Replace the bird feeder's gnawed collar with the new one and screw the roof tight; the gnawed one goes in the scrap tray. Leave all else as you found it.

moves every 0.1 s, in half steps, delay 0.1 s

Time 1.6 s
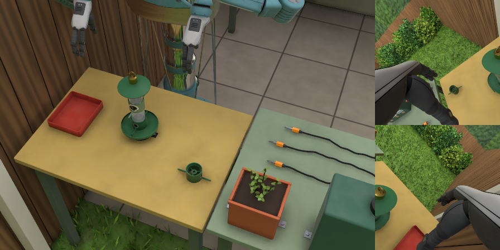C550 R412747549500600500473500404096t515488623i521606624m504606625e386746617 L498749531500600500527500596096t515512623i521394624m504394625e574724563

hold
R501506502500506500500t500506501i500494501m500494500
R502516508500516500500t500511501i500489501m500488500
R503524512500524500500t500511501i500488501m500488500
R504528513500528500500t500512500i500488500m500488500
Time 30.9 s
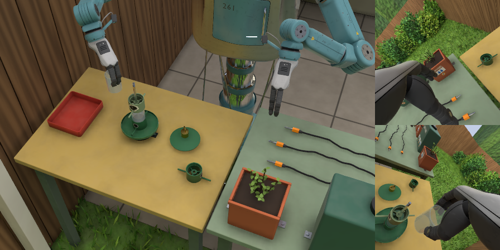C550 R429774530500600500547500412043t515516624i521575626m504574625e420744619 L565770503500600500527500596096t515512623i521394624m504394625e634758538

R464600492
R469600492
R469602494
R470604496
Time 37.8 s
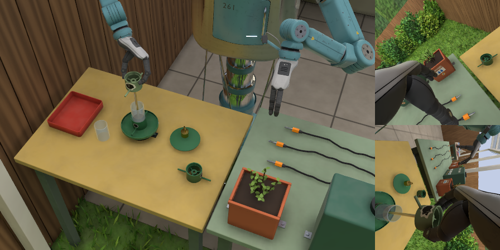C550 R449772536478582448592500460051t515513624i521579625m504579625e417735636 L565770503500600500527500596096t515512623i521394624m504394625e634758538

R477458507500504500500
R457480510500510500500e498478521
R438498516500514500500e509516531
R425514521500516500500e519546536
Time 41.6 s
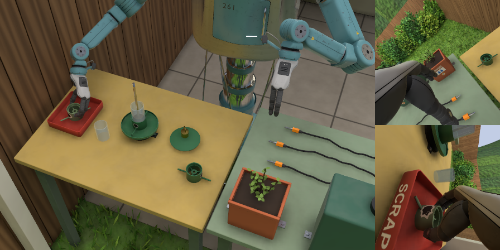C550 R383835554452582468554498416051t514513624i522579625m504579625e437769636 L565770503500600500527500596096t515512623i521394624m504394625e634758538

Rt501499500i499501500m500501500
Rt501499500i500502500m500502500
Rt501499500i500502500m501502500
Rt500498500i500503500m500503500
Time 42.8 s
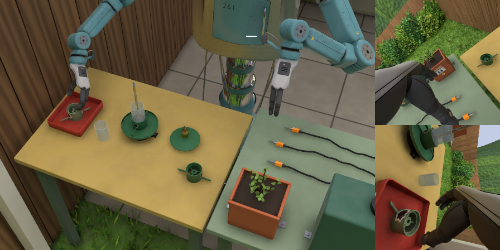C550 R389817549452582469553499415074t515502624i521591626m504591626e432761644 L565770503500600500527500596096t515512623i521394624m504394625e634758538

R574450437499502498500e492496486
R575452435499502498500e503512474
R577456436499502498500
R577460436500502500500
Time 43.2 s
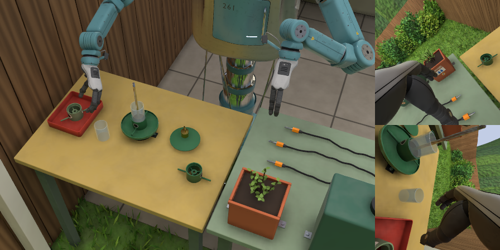C550 R403808538451582469552499415074t515502624i521591626m504591626e431761641 L565770503500600500527500596096t515512623i521394624m504394625e634758538

R579464436500502500500
R579466436500502500500
R581470435500502500500
R584476436500502500500
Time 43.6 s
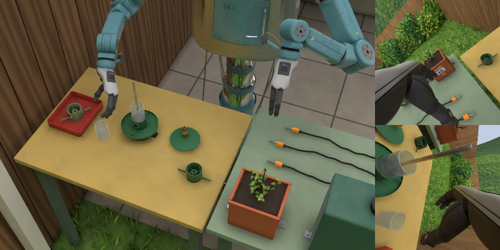C550 R422800522451582471550499413074t515502624i521591626m504591626e436769626 L565770503500600500527500596096t515512623i521394624m504394625e634758538

R588486437499502498500
R589496439499502498500e550534429
R591506441500502500500e557532432
R592516444e561528437
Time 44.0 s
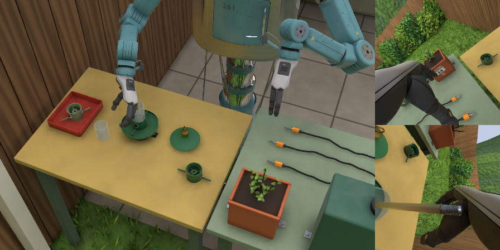C550 R441798509450582472548499413074t515502624i521591626m504591626e446776611 L565770503500600500527500596096t515512623i521394624m504394625e634758538

R591528449500502500500
R591536453
R589542456500502500500
R588546458
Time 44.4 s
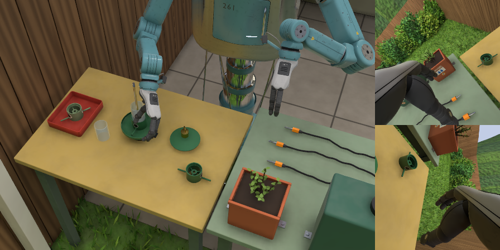C550 R460805499450582473547500412074t515502624i521591626m504591626e460780601 L565770503500600500527500596096t515512623i521394624m504394625e634758538

R588550460500502500500
R588550460e547498460
R588550460e526484453
R585550461500502500500e524480447
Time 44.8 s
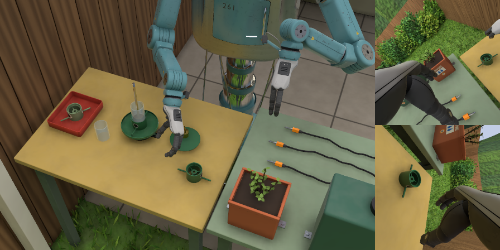C550 R479816490449582474546500411074t515502624i521591626m504591626e470780592 L565770503500600500527500596096t515512623i521394624m504394625e634758538

R585550461e546484449
R583548462
R572540467501500498500
R554530476
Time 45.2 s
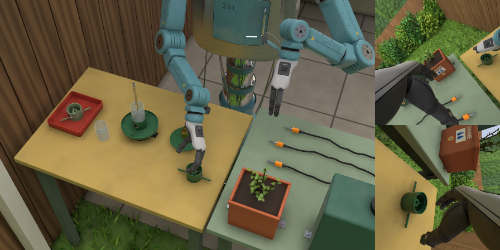C550 R496826482449582475545501411074t515502624i521591626m504591626e482777582 L565770503500600500527500596096t515512623i521394624m504394625e634758538

R532518487500500500500e525486478
R513508496e505492490
hold
hold
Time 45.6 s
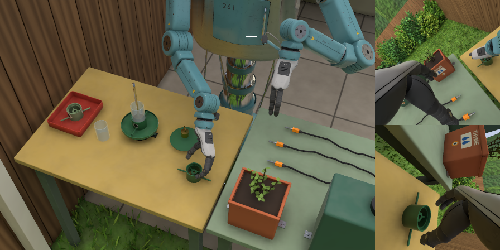C550 R500828481449582475545501411074t515502624i521591626m504591626e485775579 L565770503500600500527500596096t515512623i521394624m504394625e634758538

hold
R501510502t500502500i500498500m500497500
R501522504t500505500i500496500m500495500e495500497
R501532504i500496500e494496493
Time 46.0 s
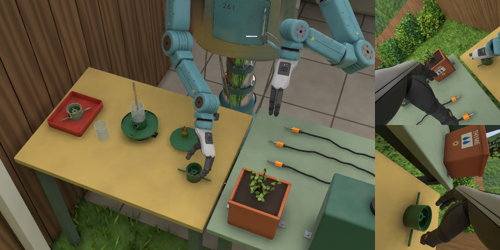C550 R500830481449582475545500411072t515503624i521590625m504590626e485775579 L565770503500600500527500596096t515512623i521394624m504394625e634758538

R499534502499500498500t500504500i500495500m500495500e495492491
R500528500t500504500i500495500m500495500e498492492
R498518501t500504500i500495500m500495500e500494492
R500508500t500504500i500495500m500495500e499496496
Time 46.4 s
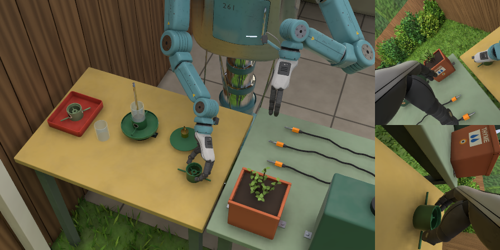C550 R500836481449583475545500411059t515509624i521583625m504583626e484773577 L565770504500600500527500596096t515512623i521394624m504394625e634758538

R500502500t500504500i500495500m500495500
Rt500504500i500495500m500495500
Rt500499500i501500500m500494500
Rt500503500i500498500m500499500
Rt501513499i500493499m500497499
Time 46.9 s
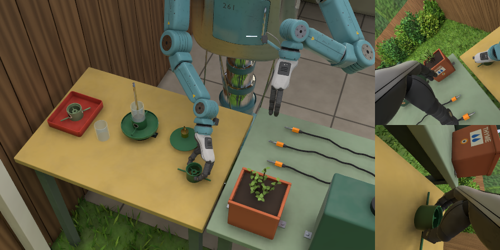C550 R500837481450583475545500411054t515510625i521579626m504578626e484773577 L565770503500600500527500596096t515512623i521394624m504394625e634758538

Rt501522497i499488498m500495498
Rt501522497i499487498m500493498
Rt501523497i499485498m500491498
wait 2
R500476500500498500500
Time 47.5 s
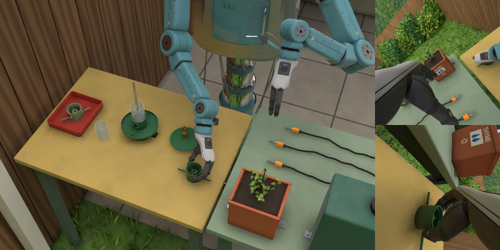C550 R500837481450583475545500411050t515512624i521578625m504577625e484773577 L565770503500600500527500596096t515512623i521394624m504394625e634758538

R497450503500492500500
R487428512500480500500
R477416521500470500500
R471410529500464500500
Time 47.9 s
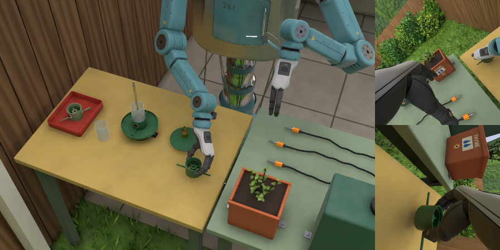C550 R499825483452583470553500415050t515512625i521578625m504577625e472774581 L565770503500600500527500596096t515512623i521394624m504394625e634758538

R466408535500462500500
R463410540502460499500
R462414540502460499500
R460414541500462500500
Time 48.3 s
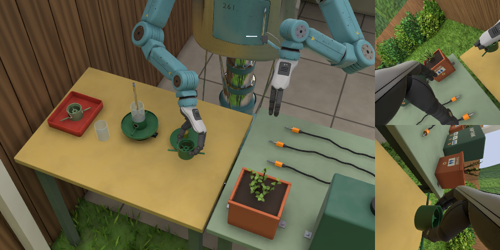C550 R492806490463583458575500434050t515512625i521578625m504577625e451767586 L565770503500600500527500596096t515512623i521394624m504394625e634758538

R458416543500462500500
R456416544502462499500
R454418544502462499500
R453418545500462500500
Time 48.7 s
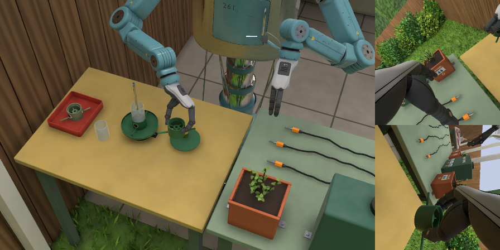C550 R484788499476583449590500457050t515512625i521578625m504577625e434754593 L565770503500600500527500596096t515512623i521394624m504394625e634758538

R451420545500462500500
R449422548502462499500
R448424550502462499500
R445430553502462499500
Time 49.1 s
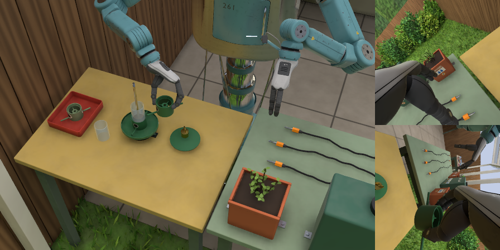C550 R474772509490583445599501484050t515512625i521578625m504577625e424743601 L565770503500600500527500596096t515512623i521394624m504394625e634758538

R443434556500462500500
R438444559500462500500
R433456565502462499500
R430482568502462499500
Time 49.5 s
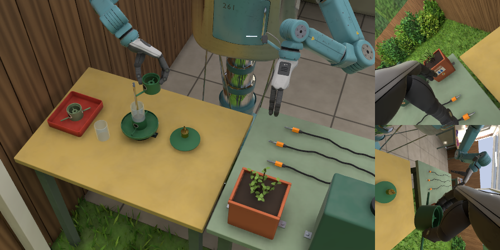C550 R464760520504583444600501508050t515512625i521578625m504577625e419737607 L565770503500600500527500596096t515512623i521394624m504394625e634758538

R431510565502462499500
R444544551502464499500
R460566534500468500500
R478568519500480500500
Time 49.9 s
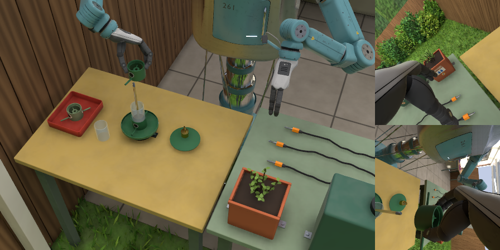C550 R451763534521583448593500538050t515512625i521578625m504577625e417736615 L565770504500600500527500596096t515512623i521394624m504394625e634758538

R491552507t500523496m501492498
R498530501
hold
hold
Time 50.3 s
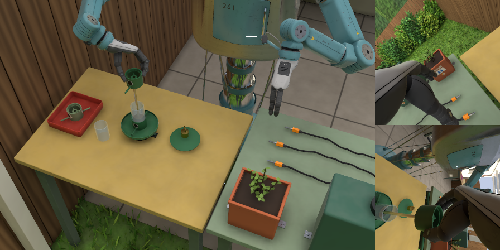C550 R449773536524583449590500544050t514512624i521578625m504577625e418738616 L565770503500600500527500596096t515512623i521394624m504394625e634758538

hold
R498500501502500499500
R494504500501500498500
R494508500501500496500e499498498
R494510500501500496500e500500500
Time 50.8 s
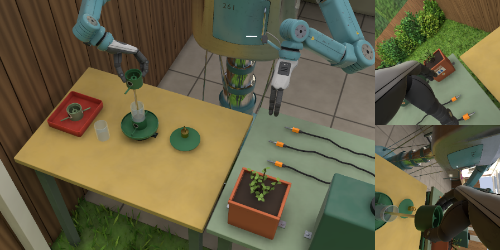C550 R448773536525583450590499543050t514512624i521578625m504577625e418738615 L565770503500600500527500596096t515512623i521394624m504394625e634758538

R496510499
R498512501
R500512500
R500512500
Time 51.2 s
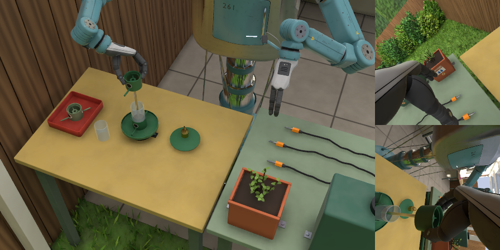C550 R448776536526583450590498543050t514512624i521578625m504577625e418739615 L565770503500600500527500596096t515512623i521394624m504394625e634758538

R500510500
R500506500
Rt502523496
hold
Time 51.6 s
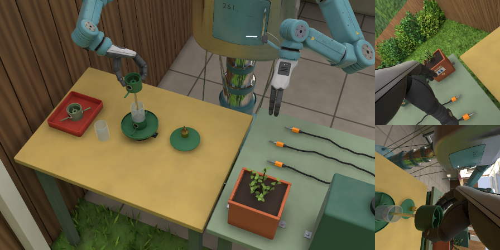C550 R448777536526583450590498543050t514512624i521578625m504577625e418739615 L565770503500600500527500596096t515512623i521394624m504394625e634758538

R500500500
hold
R500514500
R500536500
R500556500
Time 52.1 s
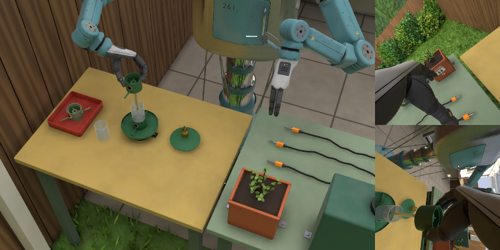C550 R448780536526583450590498543050t514512624i521578626m504577625e419741615 L565770503500600500527500596096t515512623i521394624m504394625e634758538

R500564500
R502568499
R502570499
R502560499499500498500e509518495
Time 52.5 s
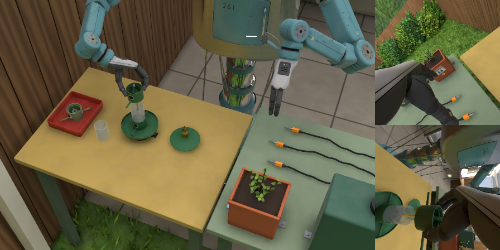C550 R448793536526583450590497544050t514512624i521578626m504577625e421746615 L565770503500600500527500596096t515512623i521394624m504394625e634758538

R500544500
R502530499
R502524499
R502516499
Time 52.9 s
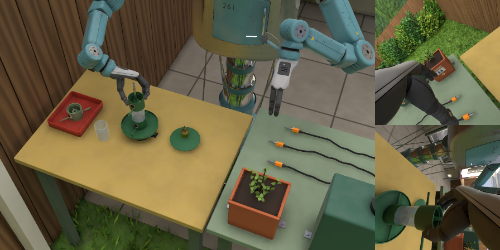C550 R448802536527582450590497544050t515512624i521578626m504577625e422748614 L565770503500600500527500596096t515512623i521394624m504394625e634758538

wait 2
Rt503522497i500486498m500493499
Rt502510499i500493499m500496499
R502506499t500499500i499500500m500500499
Ri499501500m500501500
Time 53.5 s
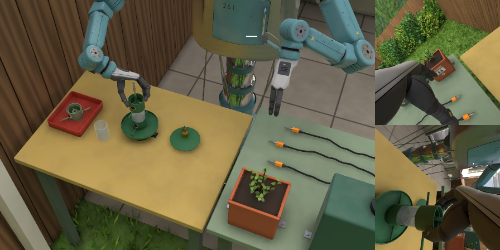C550 R448803536527582450590497544051t514511624i521578625m504578625e423749614 L565770504500600500527500596096t515512623i521394624m504394625e634758538

R499504498t500499500i500502500m500502500
Rt500499500i500503500m500503500
R500496500t500498500i500504500m500504500
R500474500t501493500i500508500m500509500
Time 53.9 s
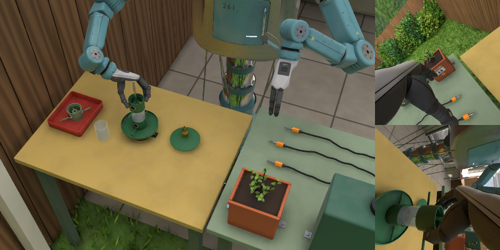C550 R448804535527582450590497544056t513509624i521581626m504580625e423749613 L565770503500600500527500596096t515512623i521394624m504394625e634758538

R500448500t501495500
R500432500502506499500t501497500
R499430498506512498500t501500500
R497436488510522497500t501501500
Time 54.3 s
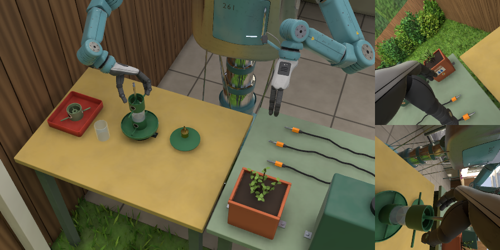C550 R448793535526583450591496541069t514504624i521588626m504588625e420744616 L565770503500600500527500596096t515512623i521394624m504394625e634758538

R495446476511530495500
R488456466513534494500
R481466462515536494500
R470482461515536494500
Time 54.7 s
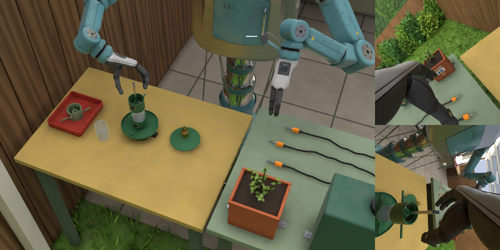C550 R446782530518586453598491520068t515505624i521588626m504588625e419741614 L565770504500600500527500596096t515512623i521394624m504394625e634758538

R462498463513536496500e501492481
R458512468513536496500
R455520475513536496500
R458530483513536494500
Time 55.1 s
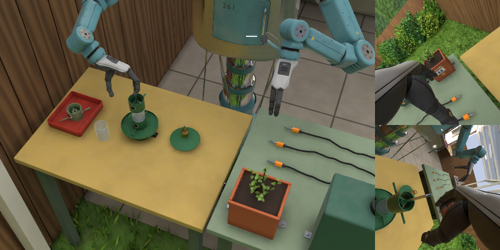C550 R438783523509591459599486492068t515505624i521588626m504588625e420741610 L565770503500600500527500596096t515512623i521394624m504394625e634758538

R459536489513536494500
R461540495515536496500
R464542498515534496500
R466544499513534496500
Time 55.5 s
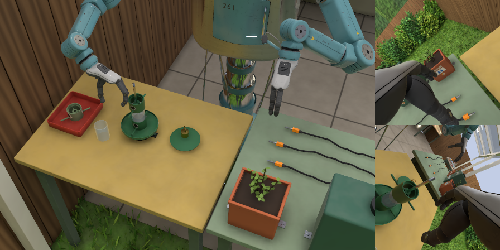C550 R429790521503595468592485465068t515505624i521588626m504588625e421743610 L565770503500600500527500596096t515512623i521394624m504394625e634758538

R467546501513536496500
R470546504513536496500
R473548506513536496500
R473548508513536496500
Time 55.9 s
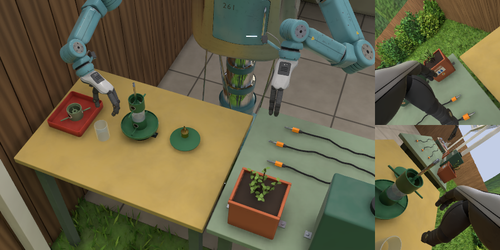C550 R422800522499597477579487441068t515505624i521588626m504588625e421745611 L565770503500600500527500596096t515512623i521394624m504394625e634758538

R476550509515536494500
R476550511515536494500
R479550512513536496500
R481550512513534496500e501504502
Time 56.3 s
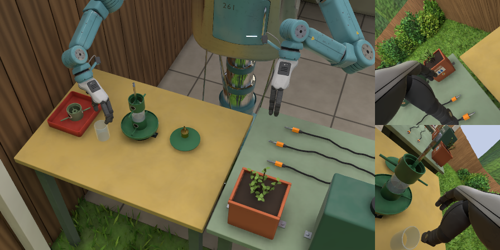C550 R417811525499599488560491421068t515505624i521588626m504588625e422747612 L565770503500600500527500596096t515512623i521394624m504394625e634758538

R482550511513534496500
R484542511512530497500
R488532510510522497500
R493516504506512498500
